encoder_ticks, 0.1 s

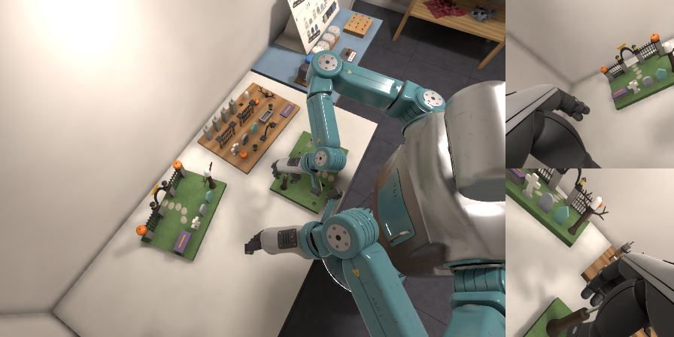R joints 111 30 -103 126 59 -99 121, 482 -127 107, 1 -2 -100, 90 -43 2, 37, tips 16 20 125, 22 72 126, 4 72 125. L joints 136 38 -93 106 86 -85 68, 536 142 323, 0 0 -100, -100 0 0, 96, tips 15 12 123, 21 -106 124, 4 -106 125. Torso joints 204. Base. Camera 576 255 941, 2 -45 -89, -100 0 -2
3313,2389,879,3478,2716,920,3422,37,16,20,125,22,72,126,4,72,125,3598,2483,986,3258,3023,1076,2826,96,15,12,123,21,-106,124,4,-106,125,204,0,0,2048

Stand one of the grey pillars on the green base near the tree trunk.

3353,2413,920,3473,2770,908,3373,47,16,16,125,22,77,125,4,77,125,3596,2482,984,3257,3021,1078,2826,96,15,12,123,21,-106,124,4,-106,125,205,0,0,2048
